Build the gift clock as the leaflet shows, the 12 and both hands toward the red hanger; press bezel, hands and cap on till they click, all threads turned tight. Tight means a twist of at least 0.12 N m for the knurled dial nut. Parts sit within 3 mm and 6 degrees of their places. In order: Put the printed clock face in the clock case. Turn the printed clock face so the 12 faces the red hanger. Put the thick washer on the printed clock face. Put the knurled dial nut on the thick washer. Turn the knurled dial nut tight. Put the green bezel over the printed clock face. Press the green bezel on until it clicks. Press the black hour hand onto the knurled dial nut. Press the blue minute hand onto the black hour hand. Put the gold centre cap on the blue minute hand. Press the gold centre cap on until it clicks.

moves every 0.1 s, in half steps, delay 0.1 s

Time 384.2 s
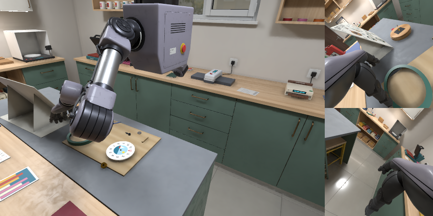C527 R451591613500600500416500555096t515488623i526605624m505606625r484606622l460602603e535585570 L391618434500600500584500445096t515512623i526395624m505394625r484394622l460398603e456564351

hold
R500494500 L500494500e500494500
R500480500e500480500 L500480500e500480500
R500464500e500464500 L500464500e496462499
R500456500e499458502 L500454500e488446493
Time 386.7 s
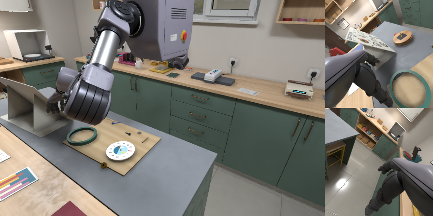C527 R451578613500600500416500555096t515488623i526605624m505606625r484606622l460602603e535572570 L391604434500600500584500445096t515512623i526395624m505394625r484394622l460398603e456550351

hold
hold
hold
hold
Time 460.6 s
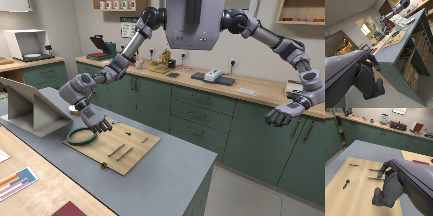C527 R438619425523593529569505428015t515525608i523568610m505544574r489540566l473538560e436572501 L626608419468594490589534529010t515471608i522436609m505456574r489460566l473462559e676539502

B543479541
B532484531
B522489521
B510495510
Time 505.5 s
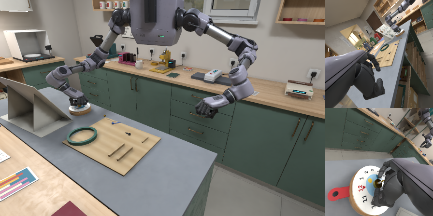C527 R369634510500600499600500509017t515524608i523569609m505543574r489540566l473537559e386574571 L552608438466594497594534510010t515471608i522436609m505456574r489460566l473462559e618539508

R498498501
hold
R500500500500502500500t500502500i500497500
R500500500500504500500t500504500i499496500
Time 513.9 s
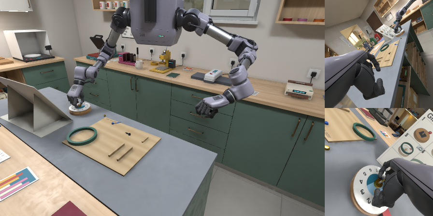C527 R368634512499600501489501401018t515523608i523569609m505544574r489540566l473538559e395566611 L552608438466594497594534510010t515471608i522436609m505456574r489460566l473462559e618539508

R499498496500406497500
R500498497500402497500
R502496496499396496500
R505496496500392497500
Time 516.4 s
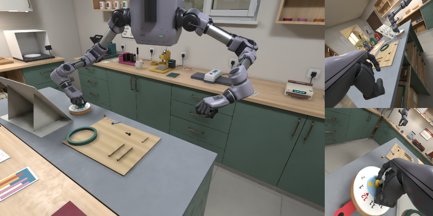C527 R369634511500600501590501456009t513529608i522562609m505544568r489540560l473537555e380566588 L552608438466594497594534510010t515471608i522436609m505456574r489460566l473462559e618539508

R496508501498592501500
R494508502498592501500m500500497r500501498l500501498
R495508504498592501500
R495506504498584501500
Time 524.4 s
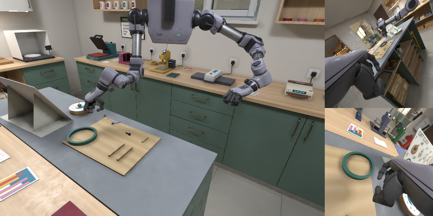C527 R411620463500600501412500453010t516529608i522564609m505543574r489540566l473537559e458587553 L595608472467594491590534526010t515471608i522436609m505456574r489460566l473462559e647539552

R502542441498464501500
R491554477497488499500
R485548495
R483532499
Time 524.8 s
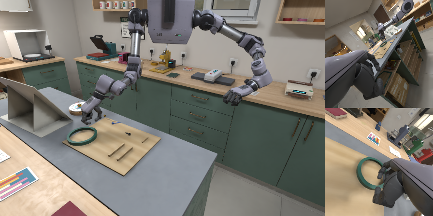C527 R411628452500600501424500435011t515528608i523565610m505543575r489540566l473537559e454584546 L595608472467594491590534526010t515471608i522436609m505456574r489460566l473462559e647539552

R490516499
hold
R498502501
hold
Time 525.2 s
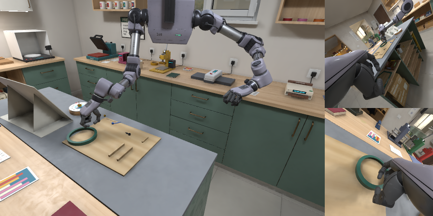C527 R409633452500600500424500435011t515528608i523565610m505543575r489540566l473537559e453584546 L595608472467594491590534526010t515471608i522436609m505456574r489460566l473462559e647539552

hold
R500500500500498500500
hold
R500500500500500500500
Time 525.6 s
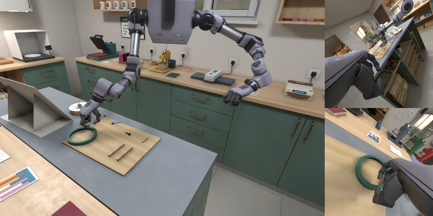C527 R409633452500600500425500434011t515528608i523565610m505543575r489540566l473537559e452584546 L595608472467594491590534526010t515471608i522436609m505456574r489460566l473462559e647539552

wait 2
R503512501
R505526501
R505530501
R503524501
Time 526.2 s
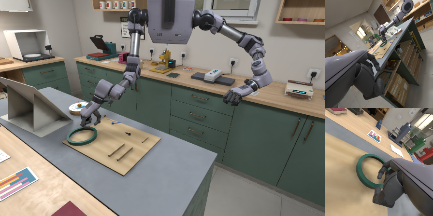C527 R409636452500600500425500434011t515528608i523565610m505543575r489540566l473537559e453584546 L595608472467594491590534526010t515471608i522436609m505456574r489460566l473462559e647539552

R500516500
R500510500
hold
hold
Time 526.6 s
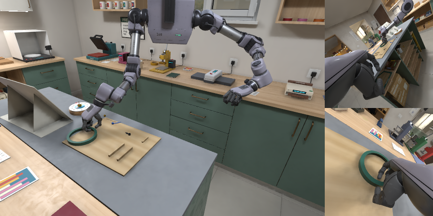C527 R410640453500600500425500434011t515528608i523565610m505543575r489540566l473537559e453584546 L595608472467594491590534526010t515471608i522436609m505456574r489460566l473462559e647539552

hold
Rt500505500i500497500
Rt500506500i500495500
Rt500506500
Rt500503500i499495500
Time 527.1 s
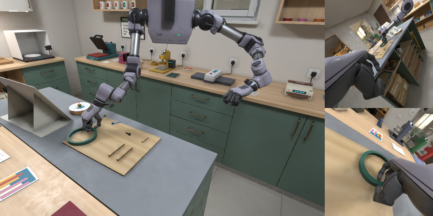C527 R410640452500600500425500434005t515532609i522562610m505543575r489540566l473537559e453584546 L595608472467594491590534526010t515471608i522436609m505456574r489460566l473462559e647539552

Ri500495500
Rt500501500i499495500
Rt500502500i500495500
R500502500t501501498i500498498
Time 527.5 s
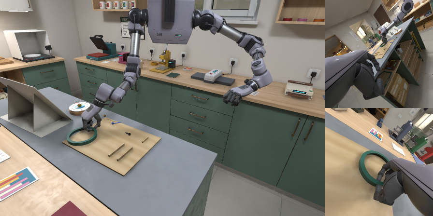C527 R410640452500600500425500434001t515534609i522557610m505543575r489540566l473537559e453584546 L595608472467594491590534526010t515471608i522436609m505456574r489460566l473462559e647539552

Rt501507496i499493495m500500497r500500498l500500498
Rt502512493i499489492r500500497
Rt502513494i499488493m500500497l500500497
Rt502514494i499488493m500500497r500500497
R500496500m500500497r500500497l500500498
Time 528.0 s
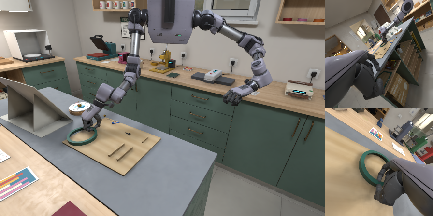C527 R410640452500600500425500434000t515535607i522555608m505543572r489540564l473537558e453584546 L595608472467594491590534526010t515471608i522436609m505456574r489460566l473462559e647539552

R500490500i499488493m500500497l500500498
R500476500m500500497r500500497l500500498
R500454500
R499432505500504500500t504514493m500500497r500501497l500501498
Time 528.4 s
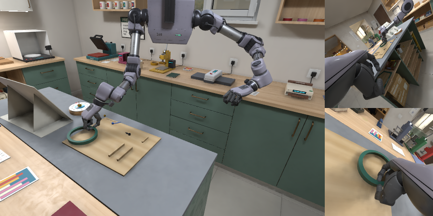C527 R410639453500600500425500434000t514536608i522555609m505544569r489540561l473537555e453584547 L595608472467594491590534526010t515471608i522436609m505456574r489460566l473462559e647539552

R497414518500508500500
R495426550500518500500m500500497r500501498l500501498
R491454590502534499500
R487482618502544499500
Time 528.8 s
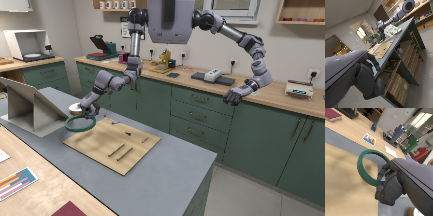C527 R409623455500600499422499438000t514536608i522555609m505544565r488541558l473538553e454586550 L595608472467594491590534526010t515471608i522436609m505456574r489460566l473462559e647539552

R482496625500548500500t505513493m500501499r500501499l500501499
R471502623503544501500
R455504618503538501500
R441504608503532501500
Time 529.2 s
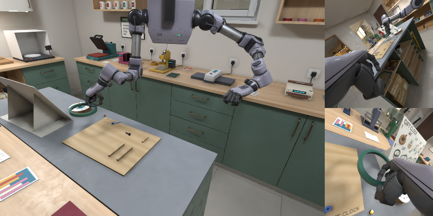C527 R406619481500600499406500466000t514536608i522555609m505544563r488542556l473539552e453590568 L595608472467594491590534526010t515471608i522436609m505456574r489460566l473462559e647539552

R430506605502526499500
R430506596500522500500
R442504577501518502500
R456502559503514501500
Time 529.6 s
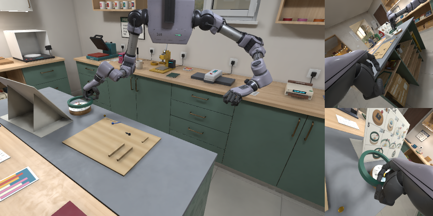C527 R391620507500600499401500489000t515535608i522555609m505545563r488542556l472539551e436587588 L595608472467594491590534526010t515471608i522436609m505456574r489460566l473462559e647539552

R469502542502510499500
R480500524500506500500
R490500511
R498500504
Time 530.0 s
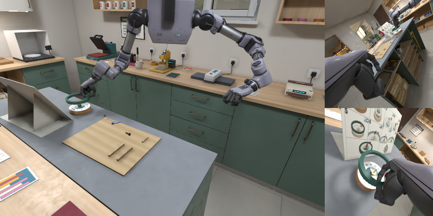C527 R384621517500600500400500498000t515535608i522555609m505545563r488542556l472539551e425581598 L595608472467594491590534526010t515471608i522436609m505456574r489460566l473462559e647539552

hold
hold
hold
R501514502
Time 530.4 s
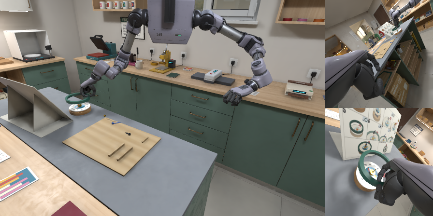C527 R384621517500600500400500498000t515535608i522555609m505545563r488542556l472539551e424581599 L595608472467594491590534526010t515471608i522436609m505456574r489460566l473462559e647539552

R499528503499500498500
R500536504
R499536503
R502532499
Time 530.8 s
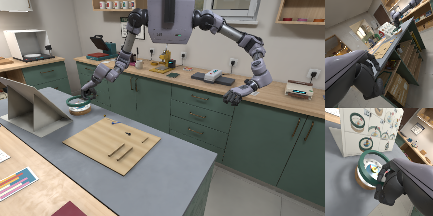C527 R384627518501600500400501498000t515535608i522555609m505545563r488542556l472539551e426582599 L595608472467594491590534526010t515471608i522436609m505456574r489460566l473462559e647539552

R500526500
R500518500
R500512500
hold
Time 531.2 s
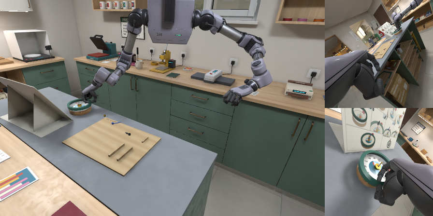C527 R384632518501600500400501498000t515535608i522555609m505545563r488542556l472539551e429583599 L595608472467594491590534526010t515471608i522436609m505456574r489460566l473462559e647539552

hold
hold
hold
hold
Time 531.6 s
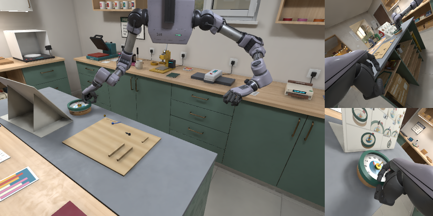C527 R384633518501600500400501498000t515535608i522555609m505545563r488542556l472539551e429583599 L595608472467594491590534526010t515471608i522436609m505456574r489460566l473462559e647539552

R499500498497500499500
R499502498
R499508498
R499514498t504514492i499488493r500501500l500501499
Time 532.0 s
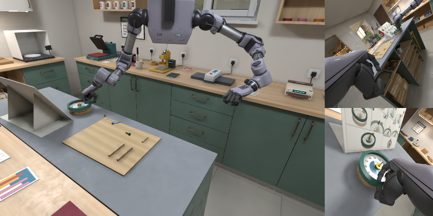C527 R384633518501600499400501498000t515535608i522555609m505545563r488542556l472539551e429583599 L595608472467594491590534526010t515471608i522436609m505456574r489460566l473462559e647539552

R500512500
R500506500
R500502500
hold
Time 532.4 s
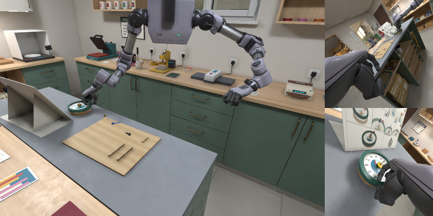C527 R384635517501600499400501498000t515536608i522555609m505545563r488543556l472540550e430583598 L595608472467594491590534526010t515471608i522436609m505456574r489460566l473462559e647539552

hold
R503498501
R504496500
hold
hold
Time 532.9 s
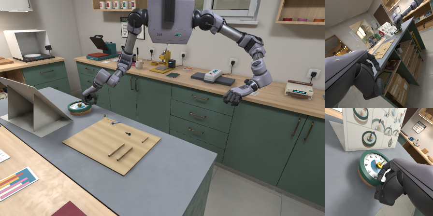C527 R384635517501600498400501498000t515536608i522555609m505545563r488543556l472540550e430583599 L595608472467594491590534526010t515471608i522436609m505456574r489460566l473462559e647539552

hold
R502502499
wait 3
R500502500t502507497i499493497
Rt500501500i500499500
